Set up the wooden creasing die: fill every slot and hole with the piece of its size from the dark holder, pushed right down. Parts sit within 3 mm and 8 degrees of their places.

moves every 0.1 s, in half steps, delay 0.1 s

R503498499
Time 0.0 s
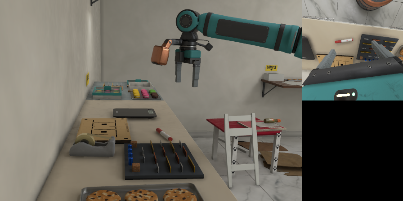C512 R534542536500600500543500410110

B502495500
B508484500
B516469500
B522457500
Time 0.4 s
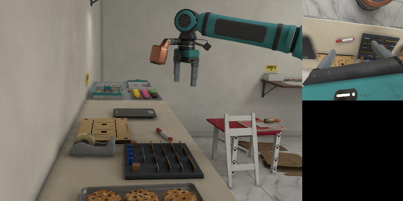C512 R532542538500600500543500410110

B524452500
B523453500
B520461500
B513475500
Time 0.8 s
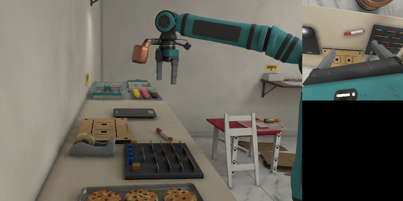C512 R514543551500600500543500410110

hold
hold
hold
hold
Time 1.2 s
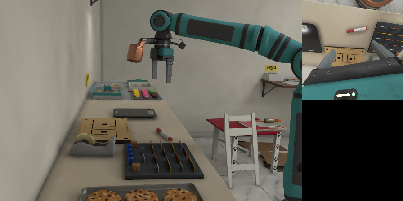C512 R511542553500600500543500410110

hold
hold
hold
E500504
E501523
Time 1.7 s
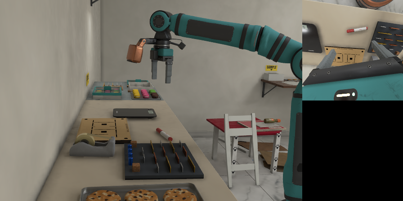C512 R511542554500600500543500410110

E503555
E505588
E506611
E507615
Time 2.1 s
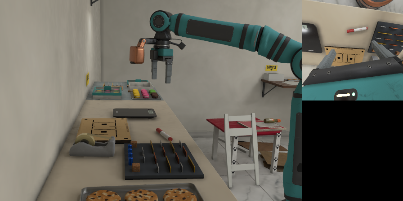C512 R511542554500600500543500410110

E506598
E504565
hold
hold
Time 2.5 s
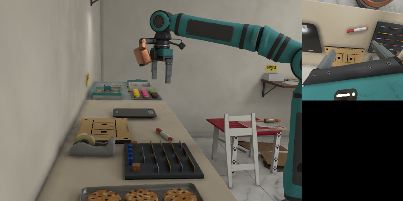C512 R511542554500600500543500410110

hold
hold
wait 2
R503502493500496500460
R505506485500490500460
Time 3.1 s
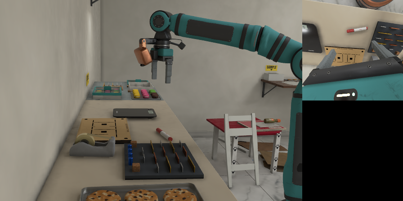C512 R511542554500600500543500410110

R509516471500476500460
R512522459500464500460
R514532444500456500460
R516540430500452500475
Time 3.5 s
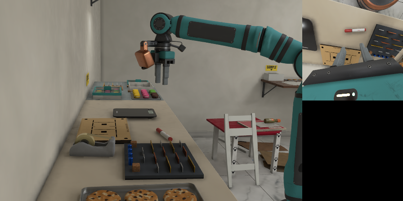C512 R511545550501600500554500416032

R518548420500450500500
R521552415499448502500
R521554411499448501500
R520558411499448501500
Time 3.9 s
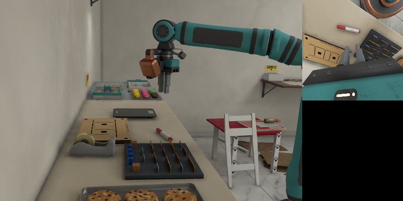C512 R514553538500600500575500433018

R520558411500450500500
R520560412500450500500
R521560412500450500500
R520562414498448501500
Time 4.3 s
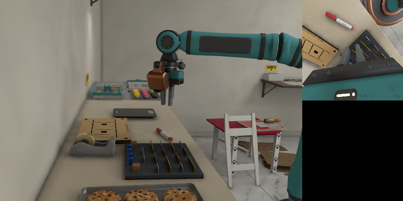C512 R516562524500600501590500456018

R520566417498448501500
R520566420498448501500
R517568429498450501500
R513566438498450500500
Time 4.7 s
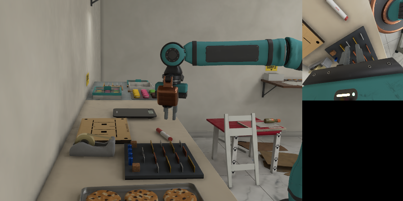C512 R519572511500600501598500483018

R511562452498456500500
R510556467500464500500
R508548480500476500500
R504536490
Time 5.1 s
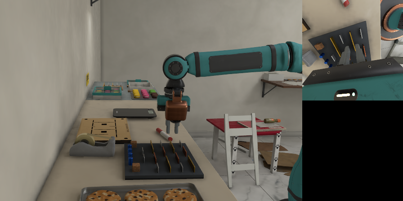C512 R520582504500600500600500505018

R502522496
hold
hold
R502500500
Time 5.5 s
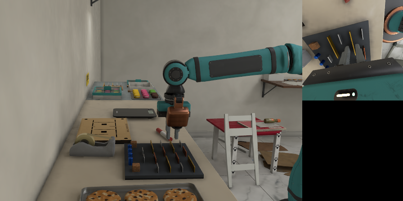C512 R521586503500600500600500509018

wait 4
R504496500
R506496501
hold
hold
hold
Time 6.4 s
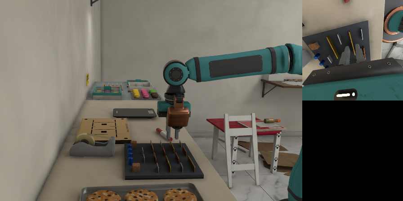C512 R521586503500600500600500509018

hold
R502512498
R500528498
R500538498
R500538498
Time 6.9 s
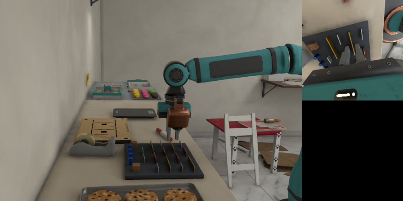C512 R521588503500600500600500509018

R502528498
R504520498
R502510500
hold
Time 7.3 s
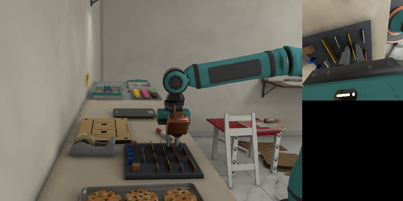C512 R521593503500600500600500509018

hold
R502498500498502502482
hold
hold
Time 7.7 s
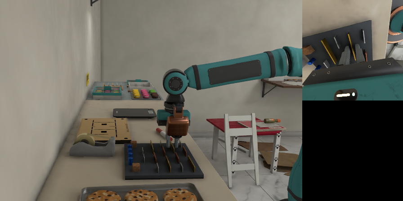C512 R521594503500600500600500509010

R502498500500500500500
R502496500
R502486500
R502472500
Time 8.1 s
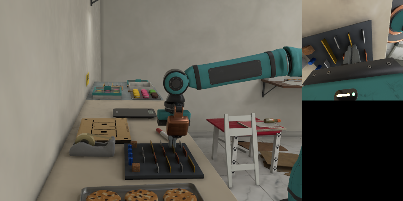C512 R521594503500600500600501509002

R500446504
R493424511500504500500
R473422534500516500500
R449434558500532500500
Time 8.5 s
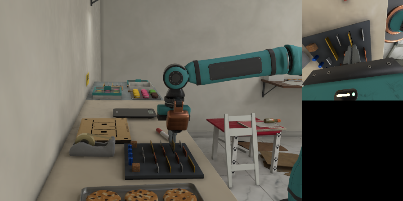C512 R521588503500600500600500508002

R429458579500544500500
R418478590500550500500
R416490595500552500500
R414494598502552500500
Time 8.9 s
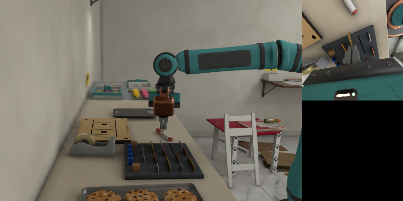C512 R511580513500600499599500489002

R414496597502552500500
R413498596502552501500
R414498596501552502500
R413498598501554502500
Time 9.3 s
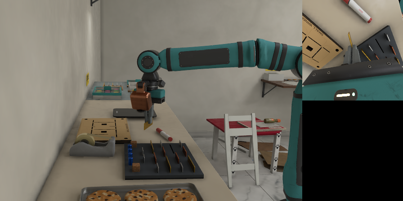C512 R498579528500600499593499462002

R412496597500554500500
R413498597500554500500
R414498596503552501500
R415498595501552502500
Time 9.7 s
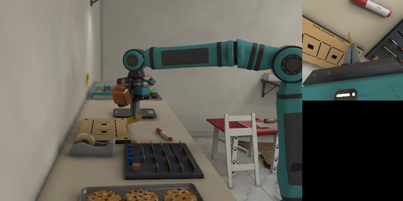C512 R484579543500600499578499437002

R415496596501552501500
R414496595500552500500
R414498597500552500500
R414498596500552500500
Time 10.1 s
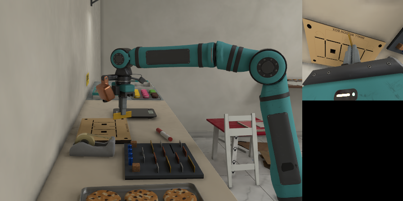C512 R470579558500600499557499418002

R417500592502554501500
R422504588502552501500
R434514574502548501500
R449522559500542500500
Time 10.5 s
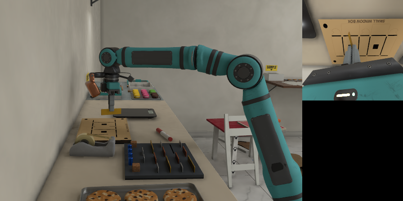C512 R456580573500600499532499405002

R469528537500528500500
R484526517
R497518506
R502508500
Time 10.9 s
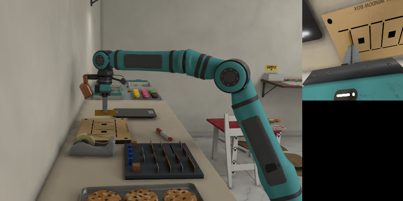C512 R450584581500600499514499401002

hold
hold
hold
hold
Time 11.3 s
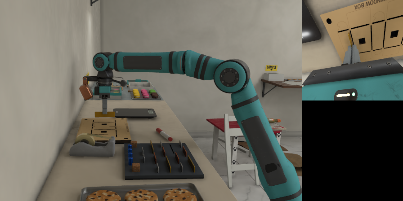C512 R450585581500600499514499401002

hold
hold
R502494498
hold
hold
R502496498
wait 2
R501508496
R501520496
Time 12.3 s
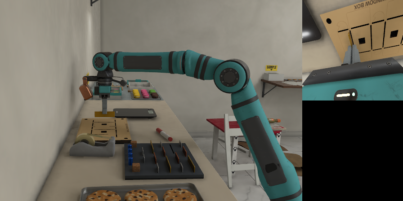C512 R449585581500600499514499401002

R501528496
R500530498
R502530498
R502530498
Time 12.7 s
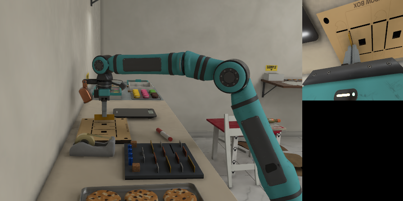C512 R449589580500600499514499401002

R502530498
R502530498
R502538498
R502542498
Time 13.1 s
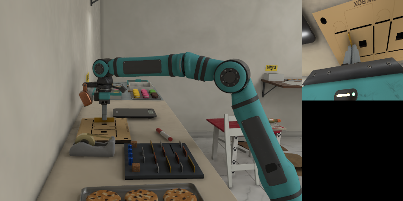C512 R449592580499600500514500401002

hold
R502530498
R502512498
R502496498
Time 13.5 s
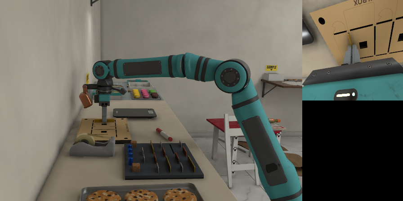C512 R449594580499600500514500401002

R502492498
hold
hold
hold
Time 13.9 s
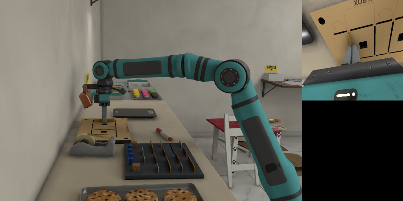C512 R449594580499600499514499401002

R502492498500500500516
hold
hold
hold
R502494500
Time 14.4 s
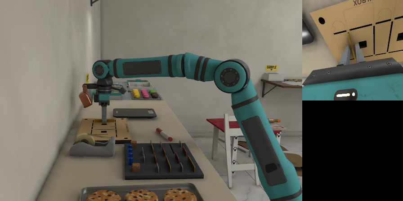C512 R449594580499600499514499401018

R502486500
R504472499
R507450493500498500500
R515434482500492500500
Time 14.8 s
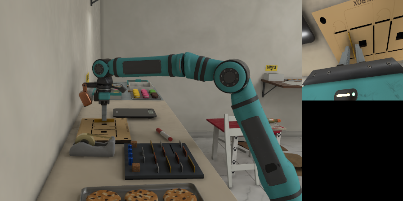C512 R449592580499600499514499401018

R530434460500480500500
R546448436502466500500
R559468417502456500500
R565482408500450500500
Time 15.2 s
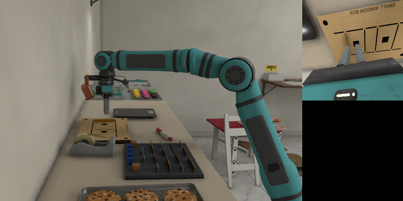C512 R453583574500600500524500403018

R569490403500448500500
R570494402500448500500
R570496402500448500500
R569498401500448500500
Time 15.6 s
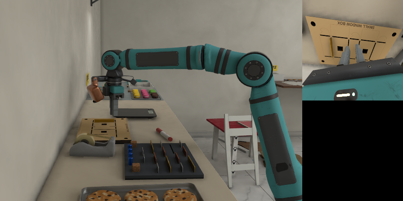C512 R463582559499600500550500413018

R570498402498448499500
R569498402498448499500
R570496402500448500500
R569496403500448500500
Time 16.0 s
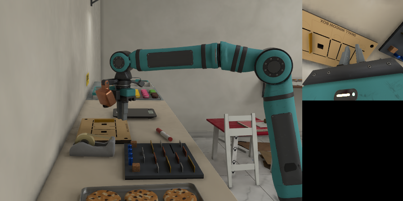C512 R474582544500600500572500431018

R571496402500448500500
R571498402500448500500
R569498401500448500500
R568498401500448500500
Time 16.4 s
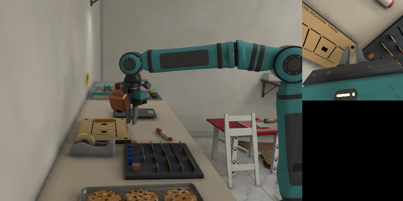C512 R484582529500600500589501453018

R569498403500448500500
R569498404499448498500
R567500407498450501500
R561502413498450500500
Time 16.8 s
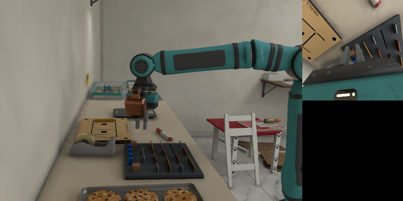C512 R494582514500600501598500480018

R552510426498454500500
R542516441500458500500
R529522461500470498500
R516524478
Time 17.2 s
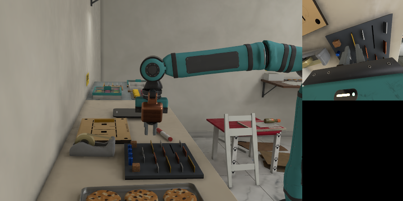C512 R502584503499600500600501504018

hold
R504510498
hold
hold
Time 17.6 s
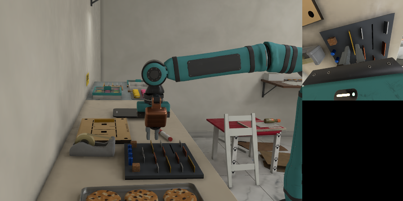C512 R503587501500600500600500509018

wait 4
R502498500
hold
hold
R500512502
R500526502
R500536502
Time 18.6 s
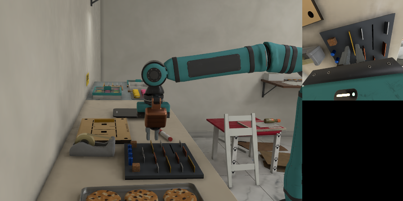C512 R503588501500600500600500509018

R502536500
R504528500
R502518500
hold
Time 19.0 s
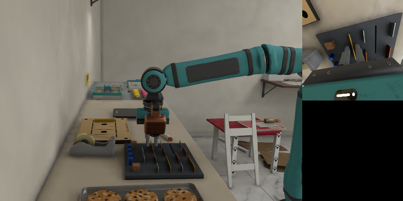C512 R503593502500600500600500509018

hold
hold
R504498498500500502482
hold
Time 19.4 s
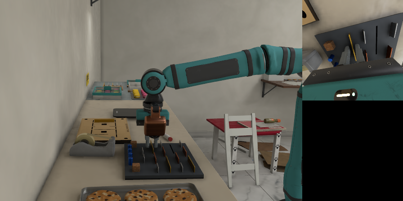C512 R503594502500600500600500509016

hold
R502498500
R502492500
R502480500
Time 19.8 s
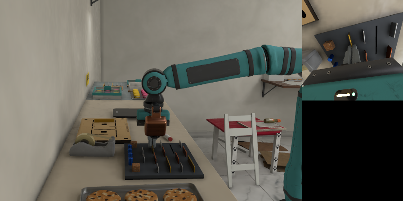C512 R503594502499600500600501509002

R500460502500502500500
R498436504
R489426515500512500500
R473430534500524500500
